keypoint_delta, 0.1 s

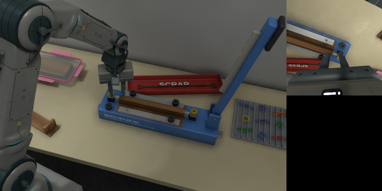R -75 834 752, 1 100 0, -99 1 -17, 30. Base. Camera 951, 1 75 66, 100 -2 0

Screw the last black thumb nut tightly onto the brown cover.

R494500494489500524509500479
